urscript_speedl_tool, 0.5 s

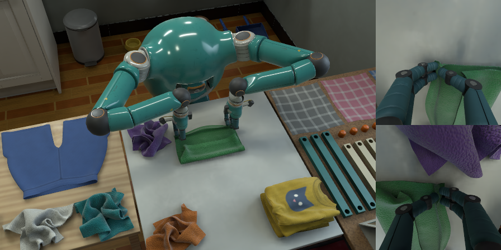R -5 1196 870, -1 100 1, -28 -1 96, 0, tips 0 -8 142, 12 9 145, -12 10 144. L 212 1197 930, 0 100 1, 27 1 -96, 0, tips 0 8 142, 12 -9 144, -12 -9 144. Base. Camera 1993, 2 79 61, 100 -2 0

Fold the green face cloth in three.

speedl(in_tool([-0.001, -0.001, -0.001, 0.00, 0.00, 0.00]), a=5) # right
rq_move(255) # right
set_thumb([0.000, 0.005, -0.001]) # right
set_index([0.000, -0.006, 0.000]) # right
set_middle([0.000, -0.003, 0.000]) # right
speedl(in_tool([-0.001, 0.003, 0.000, 0.00, 0.00, 0.00]), a=5) # left
rq_move(255) # left
set_thumb([0.000, -0.006, 0.000]) # left
set_index([0.000, 0.004, 0.000]) # left
set_middle([0.000, 0.006, -0.001]) # left
set_base([0.000, 0.000, 0.000])
